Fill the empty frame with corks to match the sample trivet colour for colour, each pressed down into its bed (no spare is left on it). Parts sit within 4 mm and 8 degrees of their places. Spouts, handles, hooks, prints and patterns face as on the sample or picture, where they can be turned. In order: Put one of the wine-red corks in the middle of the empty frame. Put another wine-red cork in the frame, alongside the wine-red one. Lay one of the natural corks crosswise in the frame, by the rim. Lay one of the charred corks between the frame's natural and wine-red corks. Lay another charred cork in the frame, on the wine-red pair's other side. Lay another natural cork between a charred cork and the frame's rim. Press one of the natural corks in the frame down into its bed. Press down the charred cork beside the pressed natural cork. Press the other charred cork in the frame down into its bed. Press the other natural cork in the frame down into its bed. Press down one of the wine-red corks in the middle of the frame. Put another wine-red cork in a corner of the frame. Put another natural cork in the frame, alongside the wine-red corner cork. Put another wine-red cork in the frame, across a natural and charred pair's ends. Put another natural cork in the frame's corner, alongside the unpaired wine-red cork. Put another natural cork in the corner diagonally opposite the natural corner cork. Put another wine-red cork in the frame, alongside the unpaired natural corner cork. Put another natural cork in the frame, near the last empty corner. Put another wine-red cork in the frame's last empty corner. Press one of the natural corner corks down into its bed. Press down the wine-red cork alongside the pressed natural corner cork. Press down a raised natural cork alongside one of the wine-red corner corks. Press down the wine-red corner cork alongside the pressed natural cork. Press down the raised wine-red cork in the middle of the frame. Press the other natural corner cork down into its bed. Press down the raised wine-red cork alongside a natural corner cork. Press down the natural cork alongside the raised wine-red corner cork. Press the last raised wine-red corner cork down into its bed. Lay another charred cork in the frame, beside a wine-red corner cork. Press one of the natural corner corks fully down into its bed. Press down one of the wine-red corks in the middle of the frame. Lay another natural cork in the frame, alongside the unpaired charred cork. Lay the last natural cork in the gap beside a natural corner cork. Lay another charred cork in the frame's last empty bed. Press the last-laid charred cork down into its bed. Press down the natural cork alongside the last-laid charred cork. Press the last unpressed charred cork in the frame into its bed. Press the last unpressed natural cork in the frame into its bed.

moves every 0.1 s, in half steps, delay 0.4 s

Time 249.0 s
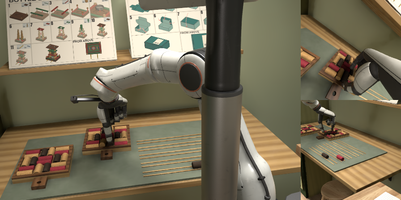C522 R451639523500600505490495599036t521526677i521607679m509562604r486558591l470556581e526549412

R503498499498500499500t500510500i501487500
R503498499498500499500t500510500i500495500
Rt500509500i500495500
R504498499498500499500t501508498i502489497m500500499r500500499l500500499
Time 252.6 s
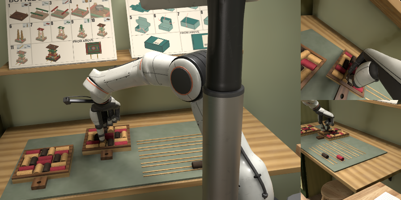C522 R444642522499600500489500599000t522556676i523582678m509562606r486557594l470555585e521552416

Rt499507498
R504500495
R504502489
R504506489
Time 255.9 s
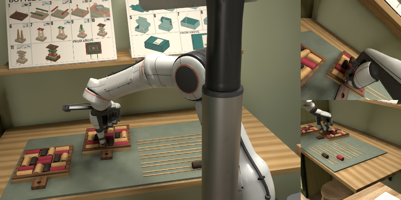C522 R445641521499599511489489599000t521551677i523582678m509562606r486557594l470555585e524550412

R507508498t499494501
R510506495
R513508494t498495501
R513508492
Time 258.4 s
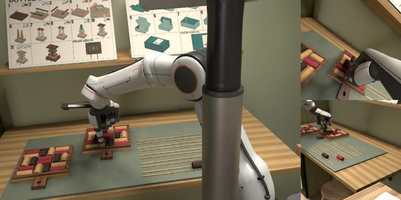C522 R444642519499600507489493599000t522558676i524574679m509562597r486557586l470557578e523550412

R508520503t499506498m500500501l500500501
R503504503
R495490502t499505498
R478492501i501496499
R467500497t500502499i500500499m500500498r499501499l501500499
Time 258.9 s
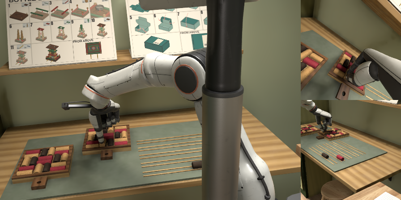C522 R444642519498600507489493599000t523557676i525574678m509562600r486558589l470557580e523550412

R476510496i500500499r499501498l501500498
R492510497t500501499m500500497
R507506498i500499500r500500498
R513500500t500501499i500498500l500500499
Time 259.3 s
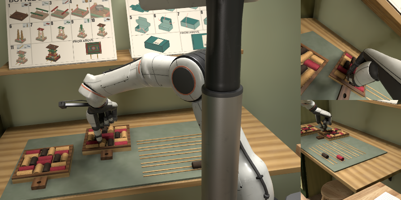C522 R441641520499600507490493599000t521558676i525575679m509562600r486558589l470556581e522551413

R513498500t500502499
R513498500t500511496i502489496
Rt500512496i502488496
Rt500512496i502488496
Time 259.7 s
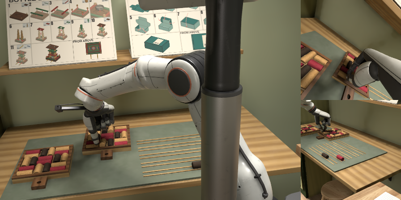C522 R439644519499600507489493599000t521557675i525576678m509562597r486558587l470556579e520552414

Rt499505499i500496499m500500496r500501496l501501497
Rt498500500i499500500
R503498497i499500500m500501497r500501498
R506488494506498500500t498500499m500501501r500501501l500500501
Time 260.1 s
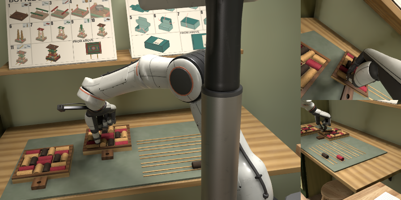C522 R440643519499600507490493599000t523559675i526574678m509562597r486558586l469557578e521551413

R510478489510498502500t500513494i503485494m500500503r500500502l500500502
R521482482514498503500t500517493i503482492m500500502
R530494481513500500500t500510496i501490496m500500496r499501496l501501497
R524506485508500501500t499501500i498499500m500500496r499501496
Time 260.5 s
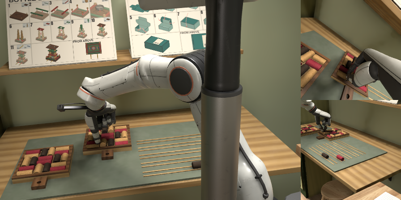C522 R440643519499600508489492599000t523558675i525576679m509562593r486559583l470558575e521551413

R508510495t499486501i497508502m500499511r500498510l501498508
R503512497t500489500i499504500m500499511r500498510l501497508
R506508496t500491501i499503501m500500511r500499510l500498509
R507504492t500496501i500499500l500500503
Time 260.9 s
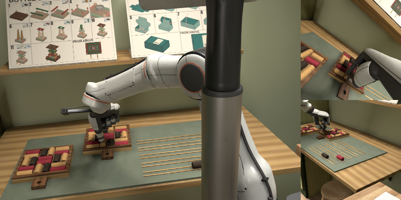C522 R445641517498599517489483598000t522559674i526574678m509563593r486559583l469558575e526548408

R510506491t500497501i500497500
R510508491t500499501i500496499
R510508489i499494499
Rt500501501
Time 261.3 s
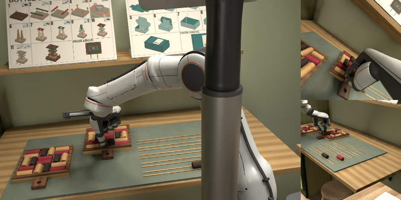C522 R445643516498598518488482598001t521548675i524580680m509562604r486557593l469555584e526547407

R506510494t500502500i500493498
Rt500503500
Rt500503500i501494498
Rt500503500i501493498
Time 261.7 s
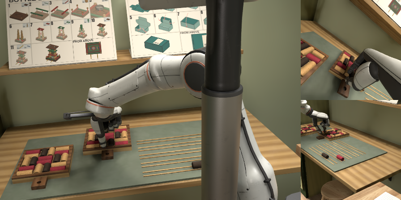C522 R446643514497598518488481598004t521546676i523581680m509562606r486557594l469556585e528547406

R503510492t500503500
R502510490t500504500i501492498
R500512487
R499504491t500503500
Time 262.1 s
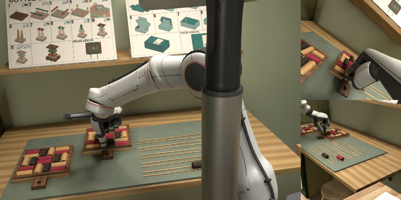C522 R446642514497598519488481598001t521549676i523581680m509562606r486557594l469556585e528547406

Rt500503501
Rt500503500
Rt500504500
Rt501507498i501492498m500500499r500500499
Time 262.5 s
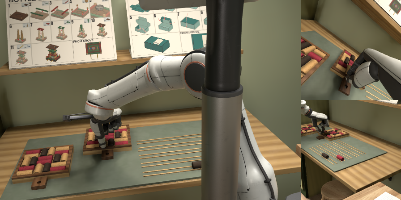C522 R446644513498598518488482598000t521553676i523575678m509562606r486557594l469556585e528547405

Rt502514495i503485495m500500498r500500498l501500498
R503486503496500499500t501509496i502491496r500500499l501500499
R502474513490500498500t500500499i500502499m500500501
R496474541484500498500t500494500i498510500r500500501l500500501
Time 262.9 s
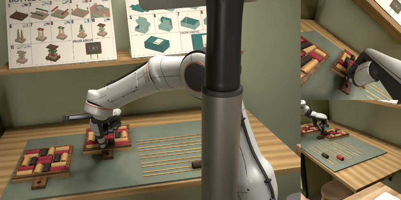C522 R446644512498598517488482598000t521556677i523574679m509562605r486557594l469556585e528547405

R492486563477500498500t500493501
R493502549479500499500r500500501
R500512519487500500500
R502510505
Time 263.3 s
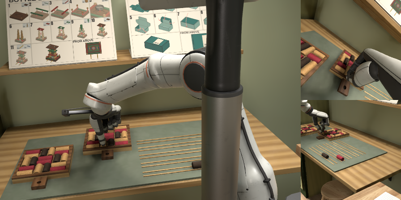C522 R445640516499599511488489599000t521556676i524576678m509562605r486557593l470556584e526548409

R506506506
R506504506
R506506506t500501500
Rt499501500i499502501
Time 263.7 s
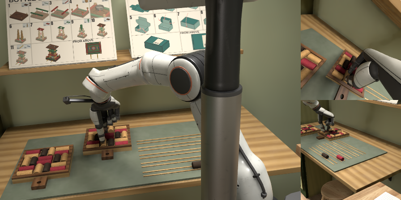C522 R444642522500600499489501599000t521550677i523582678m509562606r486557594l469556584e521552416

hold
Rt499502500
hold
Ri500502500
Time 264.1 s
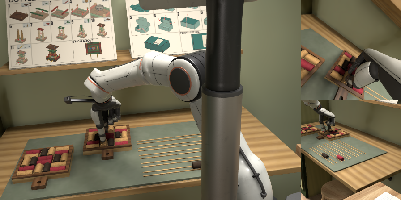C522 R445642524500600500488500599001t522550677i523581678m509562606r486557594l469556584e521553417

R504502495t499502499
R503500491
R503502491
R503508492
R502522494
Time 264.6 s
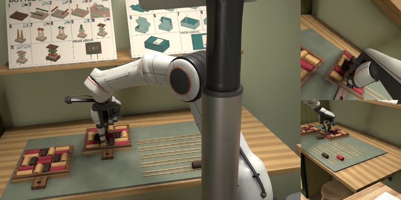C522 R445642524500600500489500599000t522550677i523582678m509562606r486557594l469556584e521553417

R504534495t499498501
R504532495t500497501i500499500
R504520495t500497501i499500500
R504496495
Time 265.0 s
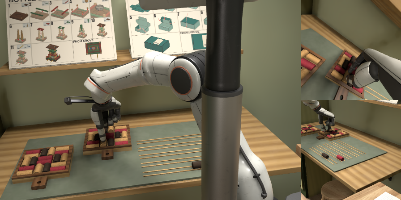C522 R445642523500600500489500599000t521553676i522584679m509562606r486557594l469556584e522552416

R504472501t500496501i499499500
R498464540i500499500
R495474579t501500500
R492494597
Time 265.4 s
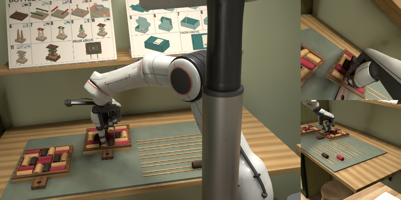C522 R445644523500600500489500599000t521552676i522583678m509562606r486557594l469556584e521552416

R492498599
R494500581
R499504557
R500514530i500501500
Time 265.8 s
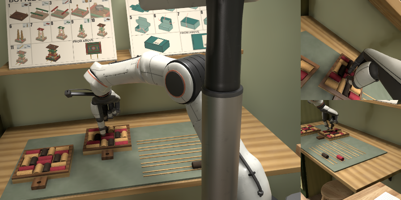C522 R443639537500600499488501599001t521550677i522582678m509562606r486557594l469556584e517558425

R500526511
R500532500
R503532499i500501500
R503526497t500501500
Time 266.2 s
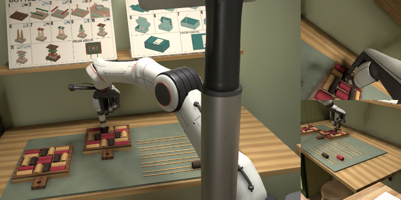C522 R442641550500600499488501599001t521550677i522582678m509562606r486557594l469556584e513567435

R505520498
R504496499
R504472499
R503466499
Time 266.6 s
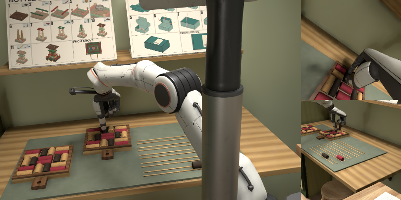C522 R442644550499600500488500599000t521551677i523583678m509562606r486557594l469556584e512567435

hold
hold
hold
R528498506
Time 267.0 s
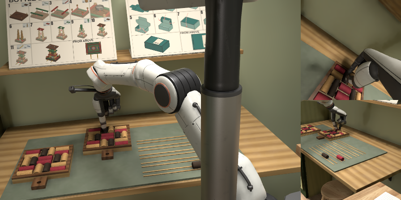C522 R442641551500600500489500599000t522551677i523583678m509562606r486557594l469556584e513567435

R551500512
R541508511
R515516501
R502514494
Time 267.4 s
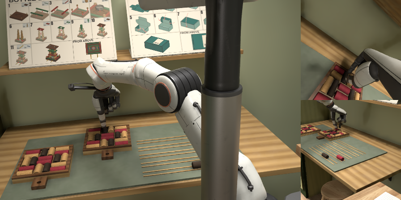C522 R442640550500600500488500599000t522551677i523583678m509562606r486557594l469556584e513567435

R503506491
R504506489
R502506488t499498500
R502502488t499497500
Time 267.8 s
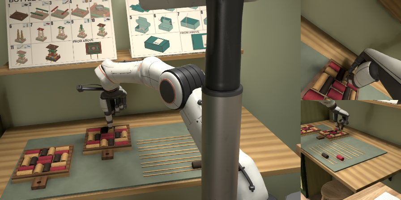C522 R449642552500600500488500599000t522552677i523583678m509562606r486557594l469556584e516565435

R503500491
R503500492
R503500492t500498501
Rt500503499i500498499m500500499
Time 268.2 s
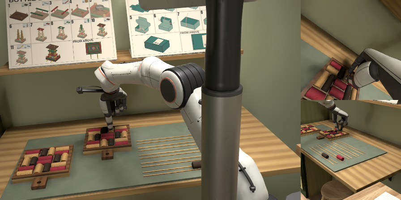C522 R449643550500600500489500599000t521552676i523583678m509562606r486557594l469556584e516563433

Rt501508498i501492498m500500496r500500497l501500497
Rt500501500i500500501m499500500r500500501l501500500
Rm500500501r500500501
Rt499496501i499504501l500500502
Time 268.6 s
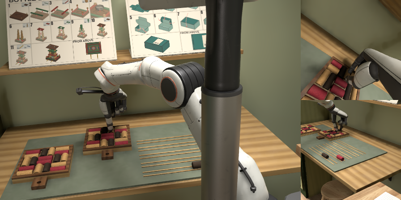C522 R449643549500600500489500599001t521550677i523582678m509562606r486557594l469556584e517563432

R503496503t500498501
R504494508t500499500
R502506507
R501524503
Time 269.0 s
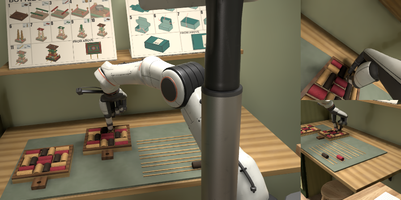C522 R449643549500600500489500599000t521552676i523581678m509562605r486557594l470555584e517563432

R502528501
hold
R503506499
R503476497i500502501
